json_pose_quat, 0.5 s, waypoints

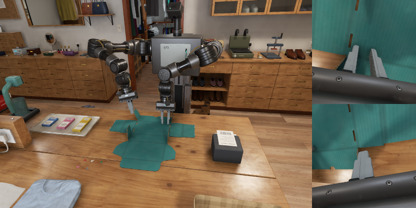R 533 -192 58, 23 28 -93, 16 -96 -25, 0. L 541 20 17, 27 3 -96, 10 -100 0, 24. Base. Camera 1479 242 638, -85 -25 -46, -27 96 -3
{"right": {"position": [0.533, -0.192, 0.058], "rotation": [0.134, -0.981, -0.066, -0.124], "gripper": 0.000}, "left": {"position": [0.541, 0.020, 0.017], "rotation": [0.006, -0.990, -0.050, -0.136], "gripper": 0.024}, "base": [0.000, 0.000, 0.000]}

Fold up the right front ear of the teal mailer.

{"right": {"position": [0.531, -0.156, 0.059], "rotation": [0.137, -0.981, -0.066, -0.122]}, "left": {"position": [0.540, 0.019, 0.009], "rotation": [0.006, -0.990, -0.050, -0.131]}}
